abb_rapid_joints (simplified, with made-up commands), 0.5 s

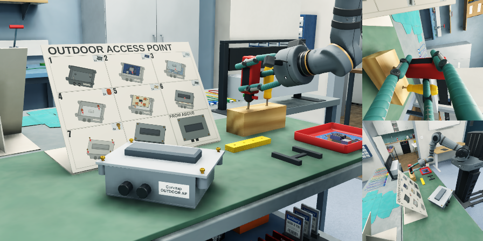R joints -47 93 53 112 -29 -78 93, 693 -122 178, 97 3 -26, 21 51 84, 60. Torso joints 801. Camera -75 696 314, 77 -59 -24, -60 -80 1
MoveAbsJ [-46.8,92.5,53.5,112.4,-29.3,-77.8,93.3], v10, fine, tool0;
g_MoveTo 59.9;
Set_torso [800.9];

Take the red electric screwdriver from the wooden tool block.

MoveAbsJ [-46.2,92.0,46.2,114.9,-32.3,-74.3,96.2], v60, fine, tool0;
g_MoveTo 45.3;
